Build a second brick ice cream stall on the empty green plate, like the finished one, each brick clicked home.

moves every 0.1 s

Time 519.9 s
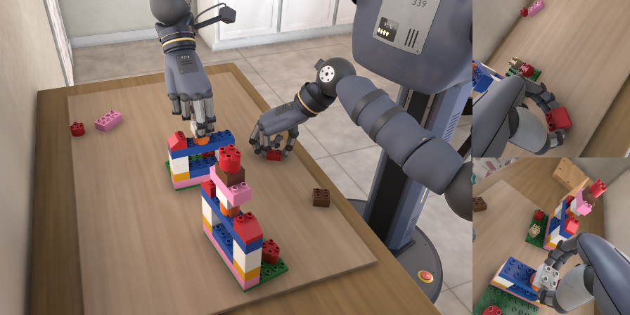C539 R483612410502600500533499405035t514522624i523571625m505572625r490543556l478542551e480556510 L521642430500600500599500488030t515476624i523431625m506431625r490460566l479461559e591609362

R500495500t501494500i501506500m500505500r500499503l501497504 L501498500t500501500i500502500m500501500
R500487501t501497500m501503500r500498507l500499504 L500489500500501500500t501487497i499505499m500505498r500500499l500499499
R499479502500502500500r500499504l500500502 L497478499500503500500t503473491i499512496m500511495r500500497l500499498
R495476505500507500500r500500504l500500502 L492468496500508500500t504463485i498517494m499516493l501500497
R490478509500512500500r500500502 L487464492500514500500r500500497l501500497
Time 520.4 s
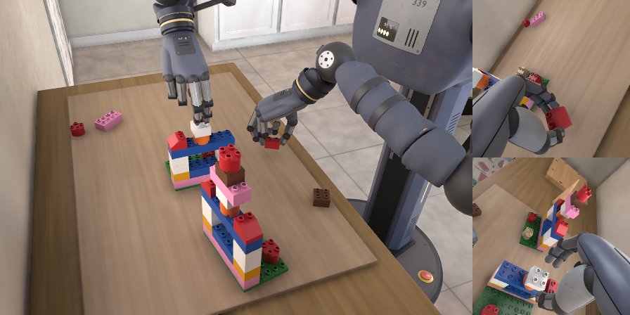C539 R482604411502600499528499404044t515517624i524576625m506576625r490541563l478540556e481553512 L519634430500600500598500482026t515473624i524433625m506432624r490460563l479461557e589605361

R486487512500515500500r500500502l500500502e504484517 L484468490500518500500i498519494m499517493r500500497
R484497513501517500500r500500502e504487516 L483475491500519500500r500500497l500500498
R483504514501519500500r500500502l500500502 L483479491500519500500r500500497l500500498
R483508514501519500500r500499501 L482480490500519500500
R483509514500518501500l501500501 L482480490500520500500t504465485r500499497l500499498
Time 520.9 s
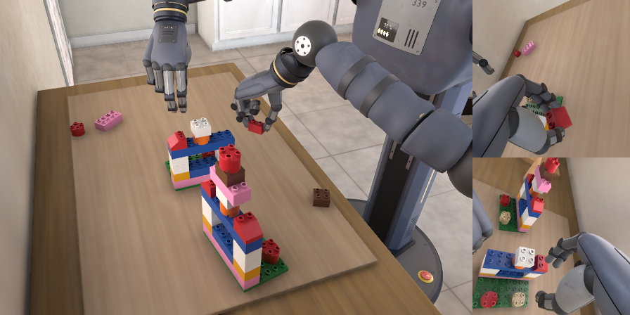C539 R473603418502600500496500400044t515517624i524576625m506576625r490541566l478540558e483547520 L510620424500600500586500450026t515473624i524433625m506432624r490460559l479461554e585594357

R484510514500518501500l501500501 L483480490501520500500
R484510515501519500500 L483480490501519500500
R484511514501519500500l500499501e503493508 L483481490500519500500r499499499l500499499
R484510514500519500500e503493507 L483482490500519501500
R484510514500518500500e503494506 L482483490500519501500
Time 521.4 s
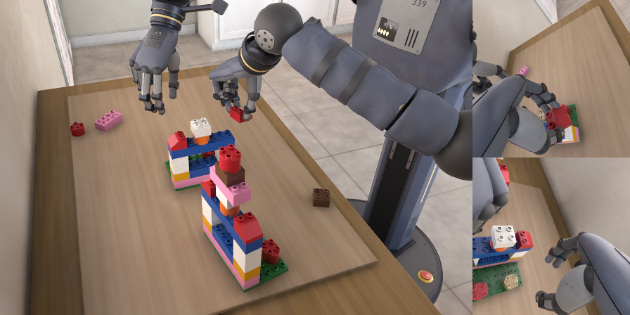C539 R463609426502600499459500409044t515517624i524576625m506576625r490540566l478539560e484544526 L500609418500600501560501420026t515473624i524433625m506432624r490459557l478459552e578586360

R484510514501518500500 L483488490499519500500r500499499l500499499
R484510514501519501500 L484494491499519500500
R483510514500519501500 L487506493500515500500
R483510514500519500500e499506504 L490516495500511500500
R484510514501519500500e498510505 L495520497500506500500
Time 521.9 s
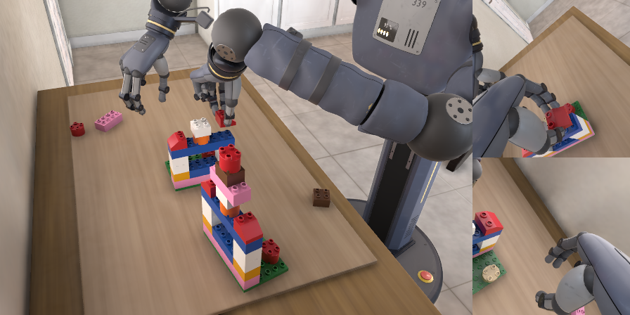C539 R454614434501600500430501428044t515517624i524576625m506576625r490540566l478539560e484544528 L493611414500600500536500407026t515473624i524433625m506432624r490458556l478458551e570584367

R484510514501518500500 L498517498
R484510514500518500500 L500511500
R484510514500519501500 L501505500
R484510515501519501500
R484510514501518500500 L500500500
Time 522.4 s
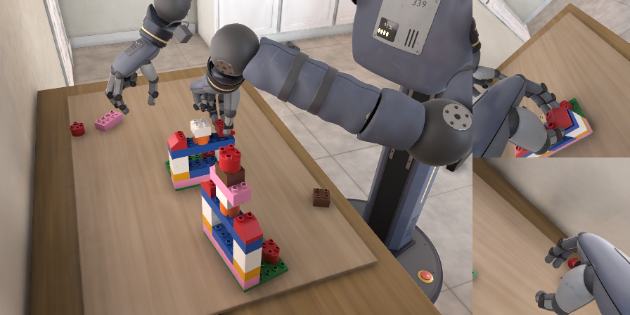C539 R446619441501600500411500453044t515517624i524576625m506576625r490540566l478539560e484548529 L493615414500600500536500407026t515473624i524433625m506432624r490458556l478458551e570586368

R484510514500518500500
R484511514500519500500
R484510514501519500500
R484510513501518501500
R484510514500518501500e497510495 L500500500500501500500
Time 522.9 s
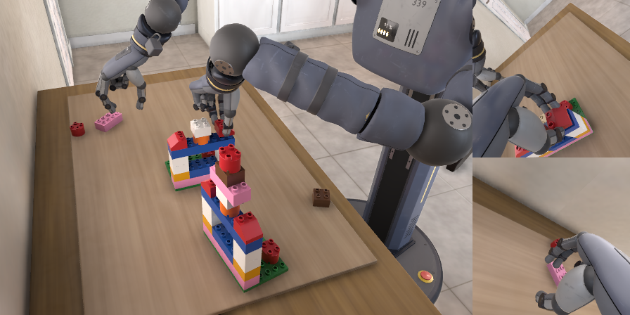C539 R436626449500600500401500490044t515517624i524576625m506576625r490540566l478539560e482551526 L493615414500600500536500407026t515473624i524433625m506432624r490458556l478458551e570586368

R483510514500519500500
R483510515501519500500
R484510514501518500500
R484510513500518500500
R484510514500518501500
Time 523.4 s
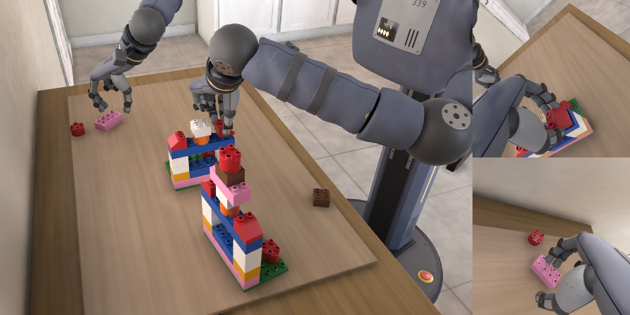C539 R427631456501600500402501521044t515517624i524576625m506576625r490540566l478539560e481556522 L492615414500600500535500406026t515473624i524433625m506432624r490458556l478458551e570586368

R485509513500517501500
R487508512500515500500
R489506509500513500500
R492505507501510500500
R496503504
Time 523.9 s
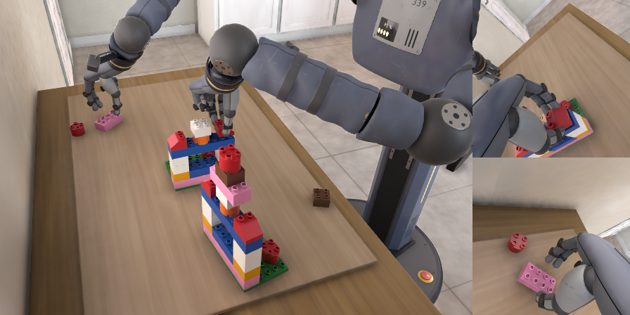C539 R421635461500600500411500546044t515517624i524576625m506576625r490540566l478539560e480559517 L492615414500600500535500406026t515473624i524433625m506432624r490458556l478458551e570586368

hold
hold
hold
L500501500501499499500
L500503500501498499500
L500504500500498499500
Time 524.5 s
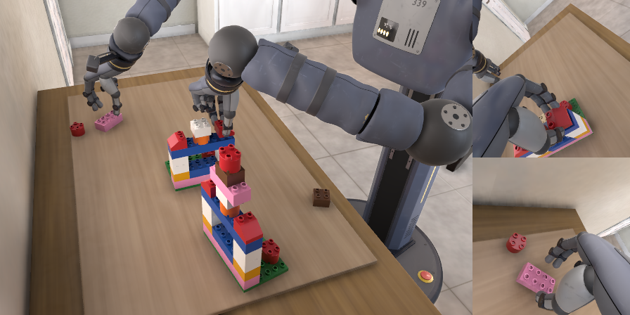C539 R420635462500600500412500547044t515517624i524576625m506576625r490540566l478539560e480559516 L492615414501600501537501407026t515473624i524433625m506432624r490458556l478458551e570587368

L500505499
L500506500
L500507500
R500505499500500501500 L500511500
R499511499e500502497 L500515500t505465486i497520493m499517494r500499500
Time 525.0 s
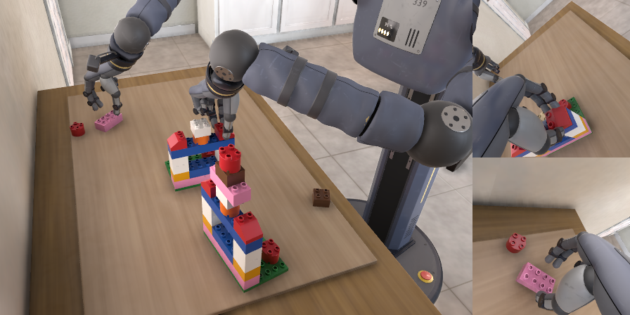C539 R421635462500600500412499547044t515517624i524576625m506576625r490540566l478539560e480560516 L492617414501600501537500407025t515473624i524433625m506433624r490458556l478458551e570588368

R499514499e500503496 L500513500
R499514499 Lt504464485i497517494e502503499
R499513500 L500510499500500499500
R498511500 L500507499
R499507500 L500506500
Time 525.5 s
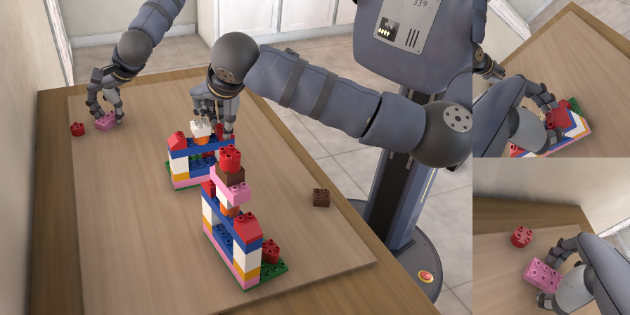C539 R421642462499600500412499547044t515517624i524576625m506576625r490540566l478539560e480562514 L493617414500600501537501407025t515473624i524433625m506433624r490457556l478458551e571587367

hold
hold
R499500500
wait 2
R499501500
R498501500
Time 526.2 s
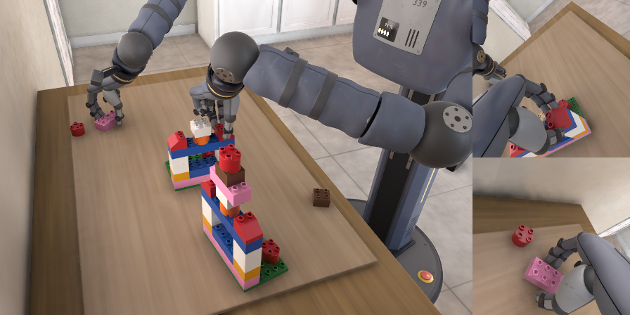C539 R420642462499600500412499547044t515517624i524576625m506576625r490540566l478539560e480562514 L493617414501600501537501407025t515473624i523433625m506433624r490457556l478458551e571587368

hold
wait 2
Rt500505500i500495500m500496500 L500503500t502481495i499509498m500509497
L500501500500500500500t501500500i500501500m500501500
Rt500505500i500495500m500496500 L500500500t500501500i500499500m500499500
Rt500504500i500495500m500496500 Lt500502500i500497500m500497500
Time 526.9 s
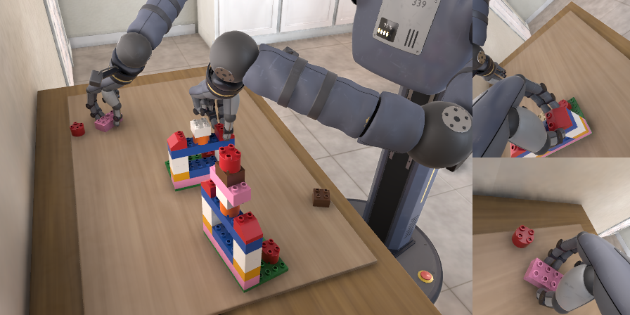C539 R420643462500600500412499547036t515521624i524572625m506573625r490540566l478539560e480563514 L492617414501600501537501407028t515475624i524432625m507432625r490457556l478458551e571587367

Rt500504500i500495500m500496500 Lt500502500i500496500m500496500
Rt500504500i500495500m500496500 L500499500t500508500i500492500m500492500r500501502l500501501
Rt500499500i500499500m500496501 L500498500i500494500m500494500r500500504l501503503
R501499500m500496501 L500495500t500505500i500497500m500497500r500501504l500501504
R503493500500498501500t501514497i499493498m500495498r500500499l501500499 L501487500t500501500r500503504l500501503
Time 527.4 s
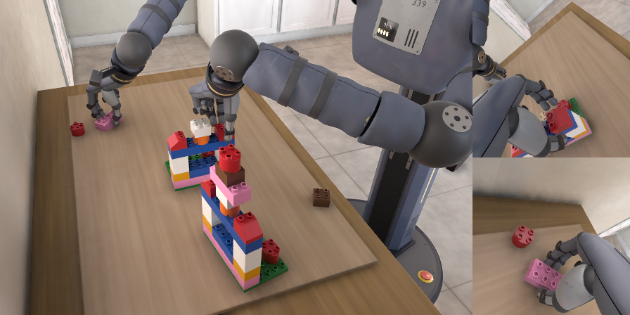C539 R420643462499600500412499547030t515523625i524568626m506568626r490540566l478539560e480562514 L492617414501600501537501407044t515483624i524424625m507424625r490458559l478460553e571587367

R506487499500495501500t503530491i498486496m499490495r500500497l501500497 L502479500r500502504l500501505
R512486497500491500500t504539484i498481493m499485492 L507474498500502500500r500502504
R518488496500486500500t504537485r500500497l501500497 L514476495500504500500r500500502l501500504
R521488494500483500500i497480493m499483493r500500497l501501497 L525491489500507500500r500500502
R523488493500482500500t505536485i497480493 L536507484500510500500i500499500e524508479
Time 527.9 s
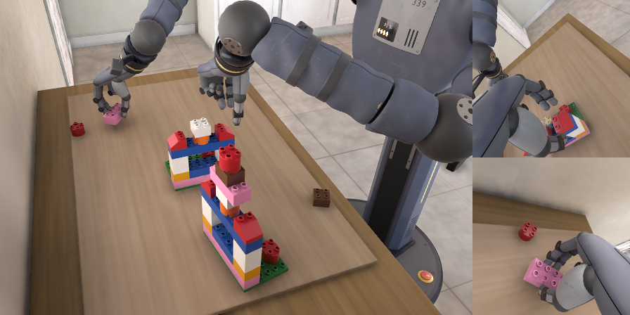C539 R426637460498600500405498532025t514526624i524566625m506567625r490540562l479539556e481558523 L497606412500600501534501406044t515483624i524424625m507424625r490460564l479461559e573583364

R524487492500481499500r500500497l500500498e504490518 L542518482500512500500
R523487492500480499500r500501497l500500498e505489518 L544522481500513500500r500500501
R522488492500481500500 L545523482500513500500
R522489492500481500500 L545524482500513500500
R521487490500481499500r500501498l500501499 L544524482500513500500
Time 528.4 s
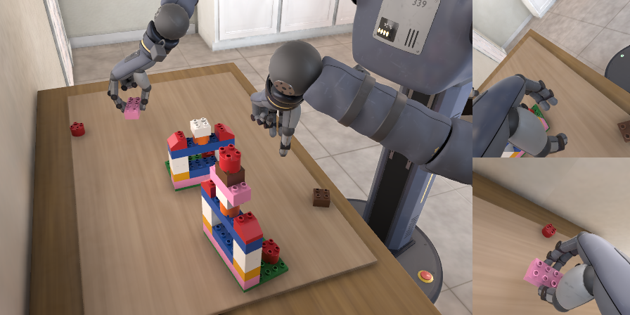C539 R439629456499600500400499493025t514526624i524566625m505567625r490541558l479540553e483554532 L522617402500600501509501400044t515483624i524424625m507424625r490460566l479461560e591592353

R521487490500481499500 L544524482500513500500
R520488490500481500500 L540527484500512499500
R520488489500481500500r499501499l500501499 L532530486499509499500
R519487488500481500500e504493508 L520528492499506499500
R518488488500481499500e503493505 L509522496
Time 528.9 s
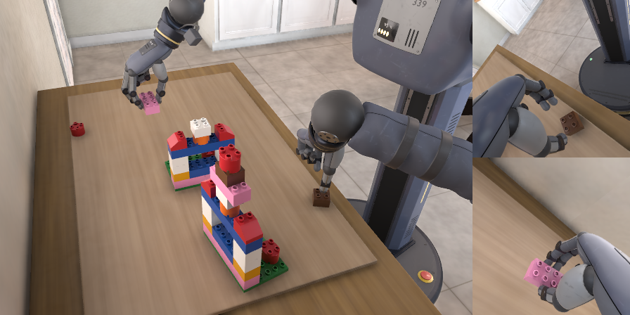C539 R451622450499600500409499458025t514526624i524566625m505567625r490542556l478541551e485551538 L541632395500600500490500400044t515483624i524424625m507424625r490460566l479461560e608599349

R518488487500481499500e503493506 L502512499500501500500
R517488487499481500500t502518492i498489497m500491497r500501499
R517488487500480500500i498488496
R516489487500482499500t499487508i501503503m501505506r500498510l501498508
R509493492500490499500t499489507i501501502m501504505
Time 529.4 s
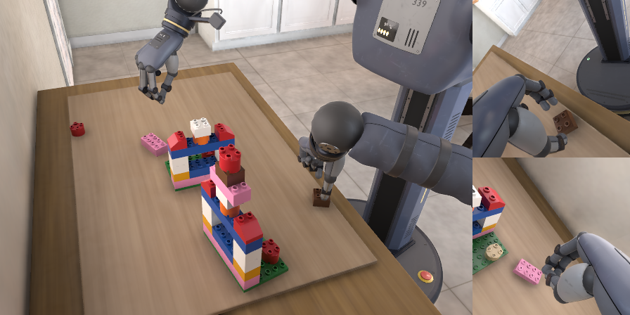C539 R460616443499600500430499429000t516548619i523556624m505553622r490542558l478541553e486549539 L542635395500600500489500401044t515483624i524424625m507424625r490460566l479461560e609600349

Rt499493505i501499502m501502504 L500500500
Rt500501501i500496500m501497501
R499500500t500497500i500502500m500503500
R495503497500501500500t500486500i500512500m500513500
R489508493500503500500t500477500i500521500m500521500
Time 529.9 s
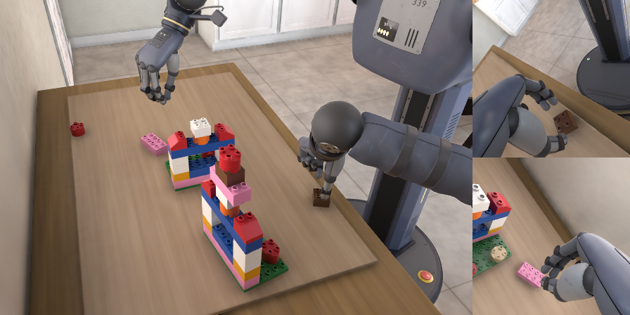C539 R460615442500600500431500427002t515539624i523556625m506556625r490540566l479539559e486549538 L542635395500600500490500401044t515483624i524424625m507424625r490460566l479461560e609600349

R484516490500505500500t500481500m500517500
R483524490500505500500i500510500 L500500500
R487531492500503500500
R493534496500502500500e494513486
R497529498e496510490
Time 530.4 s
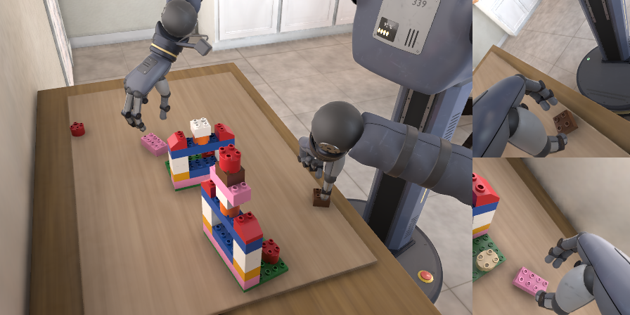C539 R453629438500600500427500432043t515518624i524576626m506576625r490540566l479539559e483554530 L542635395500600500490500401044t515483624i524424625m507424625r490460566l479461560e609600349

R499520500
R500510500
hold
R500500500
hold
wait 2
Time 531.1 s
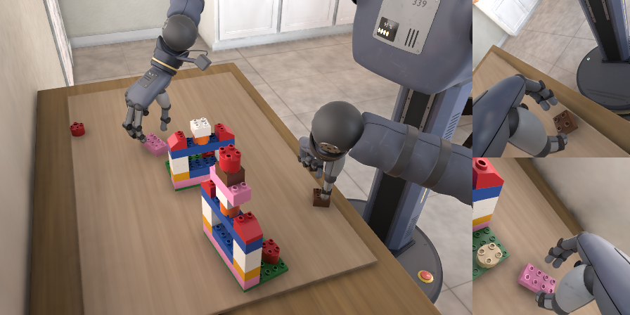C539 R452635437500600500426500432044t515517624i524576626m506576625r490540566l479539559e482556528 L542635395500600500490500401044t515483624i524424625m507424625r490460566l479461560e609600349

R501499500
hold
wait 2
R500504501
R500509501
R500513501
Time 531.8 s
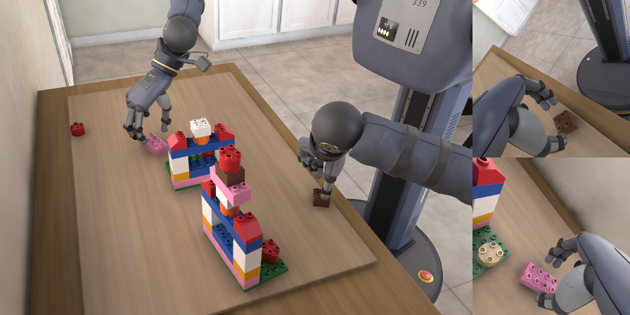C539 R453636438500600500426500432044t515517624i524576626m506576625r490540566l479539559e482557528 L542635395500600500490500401044t515483624i524424625m507424625r490460566l479461560e609600349

R500514500
R500512500
R500510500
hold
hold
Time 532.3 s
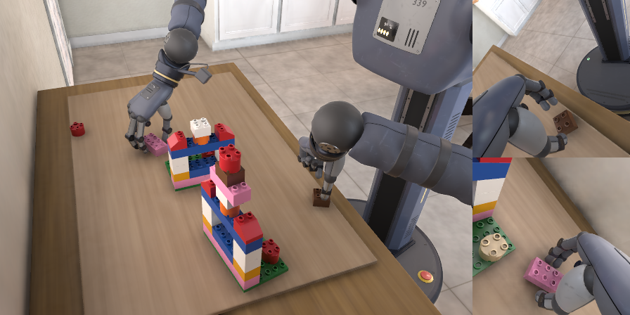C539 R453642438500600500426500432044t515517624i524576626m506576625r490540566l479539559e481560527 L542635395500600500490500401044t515483624i524424625m507424625r490460566l479461560e609600349

hold
Rt500505500i500495500m500496500
R500500500t500506500m500495500
Ri500494500m500495500
Rt500504500i500494500m500495500
Rt500504500i500494500m500495500
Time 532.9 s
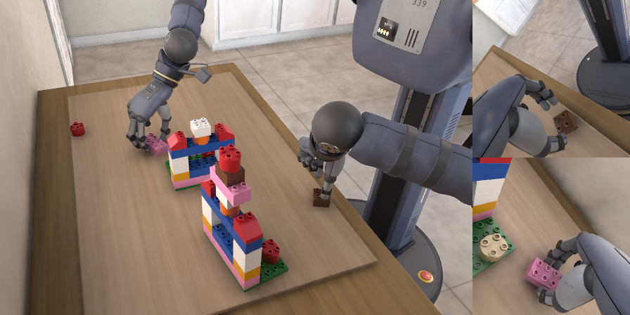C539 R452642438500600500426500432033t515523624i524570626m506571625r490540566l479539559e481560527 L542635395500600500490500401044t515483624i524424625m507424625r490460566l479461560e609600349

Rt500504500i500494500m500495500
Rt500501500i500498500m500499500
Rt501514497i499492498m500494498r500500499l500500499
Rt503528490i498486495m499488494r500500497l500500497
Rt504538484i497481493m499483492
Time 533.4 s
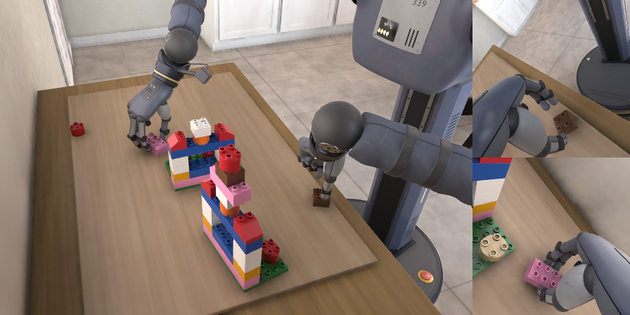C539 R453642438500600500426500432026t515526624i524566626m506567625r490540564l478540557e481560527 L542635395500600500490500401044t515483624i524424625m507424625r490460566l479461560e609600349

R501498500r500500497
R501488500i497479493m500482493r500500497l501501498
R502476498500498500500t504536485l501501498e502487503
R506463494500493500500r500500497l501501498e504478505
R510456491500488500500e505476506
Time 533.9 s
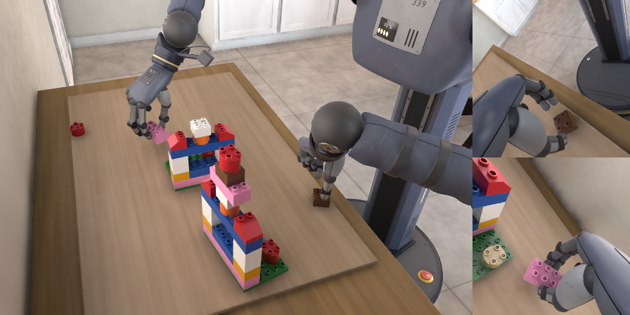C539 R454631436500600500431500427025t515526624i523566626m507567625r490540560l479541554e482555529 L542635395500600500490500401044t515483624i524424625m507424625r490460566l479461560e609600349

R514457487500484500500r500501497l500500498
R515463485500482500500
R516471484500481499500r500501498l500500498
R516474484500481499500
R516476484500481500500
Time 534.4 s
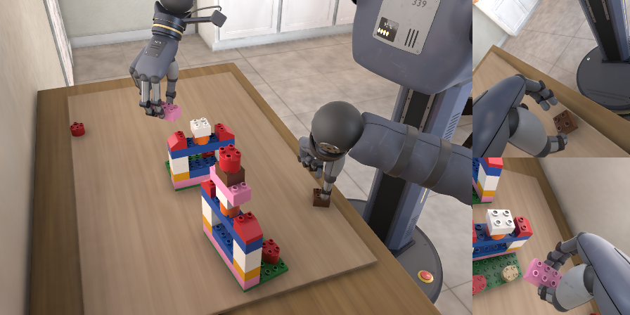C539 R463613428500600500459500409025t515526624i523566626m507567625r490541557l478541552e484548528 L542635395500600500490500401044t515483624i524424625m507424625r490460566l479461560e609600349

R516476485500481500500r500501499l500501499
R517477485500481500500
R516477485500481500500
R516477485500481500500e499496487
R516477484500481500500
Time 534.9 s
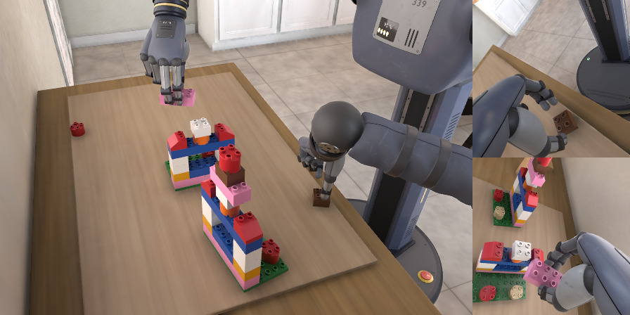C539 R472600420500600500493500400025t515526624i523566626m507567625r490542556l478542551e483546523 L542635395500600500490500401044t515483624i524424625m507424625r490460566l479461560e609600349

R516479484500481500500
R517484485500481500500
R516490485499481500500
R515497486500482500500
R512510488500485500500
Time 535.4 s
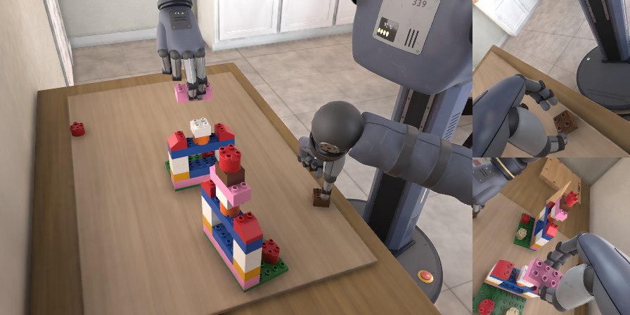C539 R480595412500600500528500404025t515526624i523566626m507567625r490542556l478542551e482548514 L542635395500600500490500401044t515483624i524424625m507424625r490460566l479461560e609600349

R509522490500489500500e497512486
R505525495500494499500e498510493
R502520499
R501513500
R501506500
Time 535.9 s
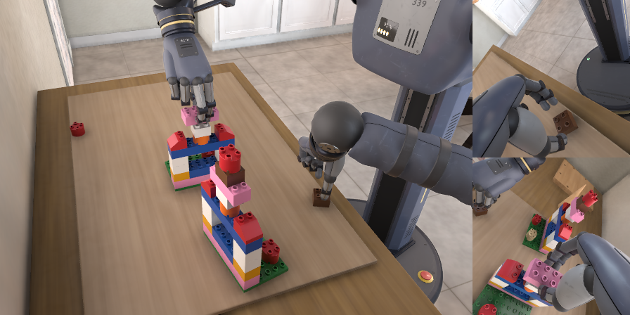C539 R482605410501600500535500406025t515526624i523566626m507567625r490542556l478542551e481553510 L542635395500600500490500401044t515483624i524424625m507424625r490460566l479461560e609600349

hold
hold
hold
R499500501499501500500
R499501500499502499500
R500503500
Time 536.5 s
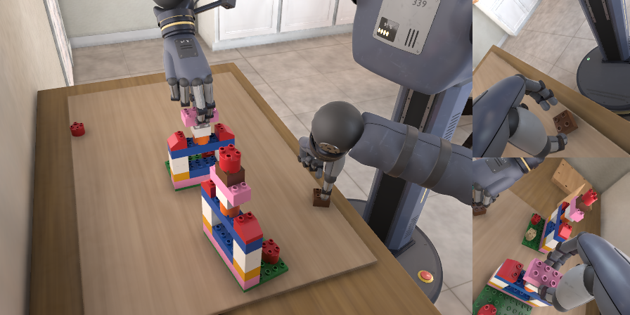C539 R482605410501600499534499406025t515526624i523566626m507567625r490542556l478542551e481553511 L542635395500600500490500401044t515483624i524424625m507424625r490460566l479461560e609600349

R500505500
R500506500
R500507500 L500501500
R500511500 L500505500
R500514500 L500509500
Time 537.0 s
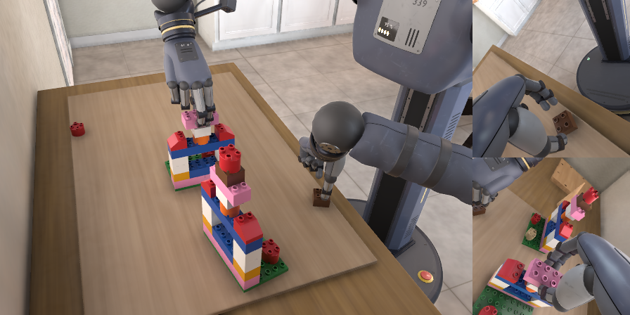C539 R482607410501600499533498406025t515526624i523566626m507567625r490542556l478542551e481555510 L542635395500600500490500401044t515483624i524424625m507424625r490460566l479461560e609600349

R500514500 L499512499
L499514499
R500509501 L499514499501499499500
R500506501 L499511499
L499506499500500500500
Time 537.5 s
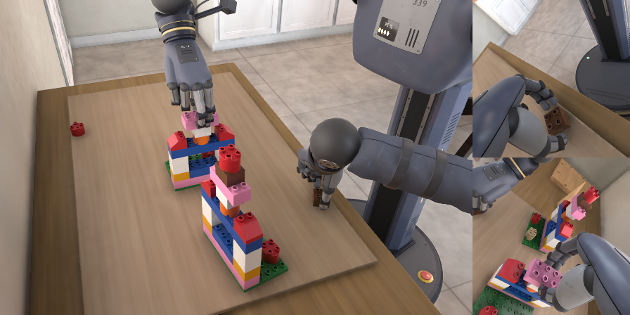C539 R482607410501600498533498406025t515526624i523566626m507566625r490542556l478542551e481555511 L542642395500600500490500400044t515483624i524424625m507424625r490460566l479461560e610603350

R500506501
hold
hold
R500503500500500500500t503529490i499485495m499487495r500501500 Lt500496500i500504500m500504500
R500500500t501510498i500495499m499495499 Lt500495500
R500499500t500499500i500501500m500501500r500499500 Lt500495500i500504500m500504500
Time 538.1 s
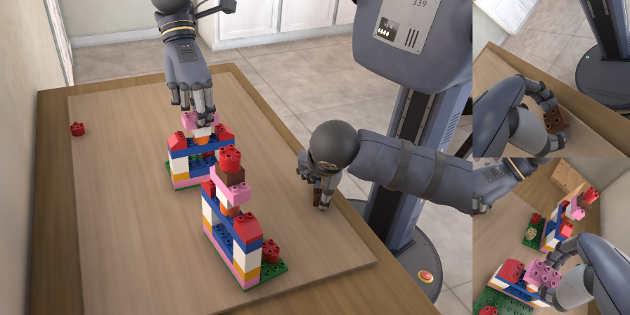C539 R482607410501600498533498406026t515526624i524566626m507567625r490543556l478542551e481555511 L542643395500600500490500400039t515480624i524426625m507427625r490460566l479461560e610603350

Rt500498500i499502500m500502500r500499500 Lt500496500i500504500m500504500
Rt500497500i499503500m501503500 Lt500496500i500504500m500504500
R500499500t500497500i499504500m500504500 Lt500496500i500504500m500504500
R500498500t500492500i500508500m500508500r500500503l500499504 Lt500496500i500504500m500504500
R500495500t500494500m499506500r500499504l500499503 L500498500t500501500i500504500m500499500
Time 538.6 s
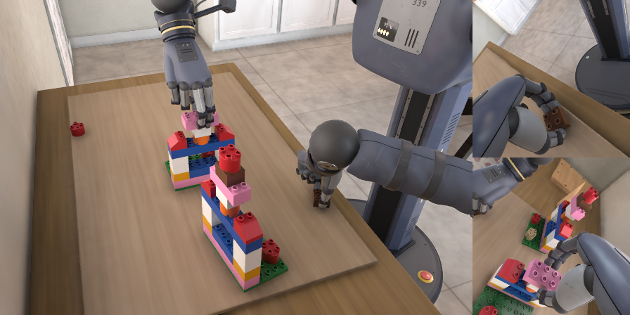C539 R482607410501600499533498406038t515520624i523572626m507573625r490542557l478541552e481555511 L542642395500600500490500400029t515476625i524431625m507432625r490460566l479461560e610603350

R500486501500501500500t500497500r500499507l501498506e502489502 L499489500t501487497i499505499m499505498r500499499l500500499
R498478502500502500500i501501500l500499503 L497477499t502472491i498511497m499512496r500500497l500500497
R492476505500507500500r500500504l500500503 L489465496500498500500t504462484i498517494m499517493
R485480509500512500500l500500502 L479458493500496500500t504465485r500500497l501500497
R479490512500516500500r500500502l501499502 L469458492500494500500t504465485i498519493m499519492r500500497l501499498
